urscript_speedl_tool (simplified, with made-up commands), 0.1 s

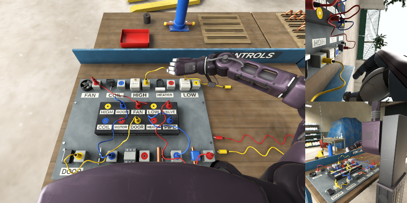R 83 454 397, -42 62 66, -90 -19 -40, 15, tips 12 20 105, 12 59 105, 5 36 62, -8 34 56, -18 33 50. Base. Head 0 62. Camera 610, 0 88 47, 100 0 0

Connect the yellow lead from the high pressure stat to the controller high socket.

speedl(in_tool([-0.010, -0.122, -0.031, 0.84, 0.07, 0.94]), a=5)
rq_move(207)
set_thumb([0.000, 0.000, 0.000])
set_index([0.000, 0.000, 0.000])
set_middle([0.000, 0.000, 0.000])
set_ring([0.000, 0.000, 0.000])
set_little([0.000, 0.000, 0.000])
set_base([0.000, 0.000, 0.00])
set_head([0.00, 0.00])
